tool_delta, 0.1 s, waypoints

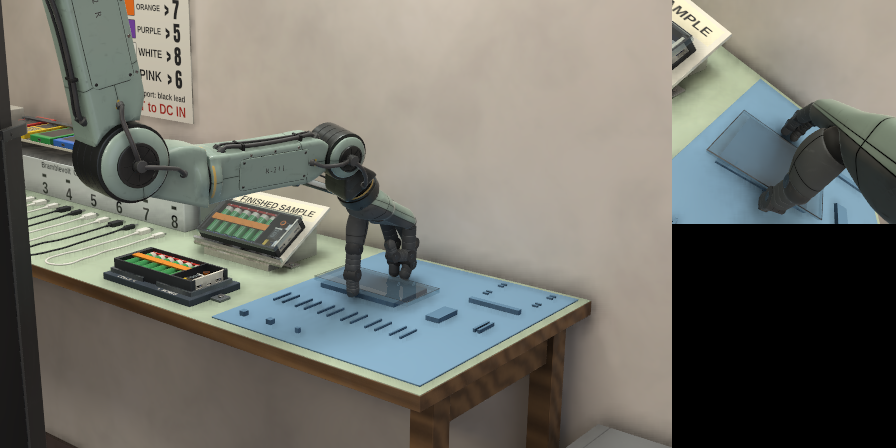R 65 572 1674, 0 100 0, 66 0 75, 97, tips 20 -2 149, 30 114 150, 8 114 150, -13 48 80. Camera 596, 0 28 96, 100 0 0

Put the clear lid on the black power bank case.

R499500502500501502500t500500500i500500500m500500500r500500499
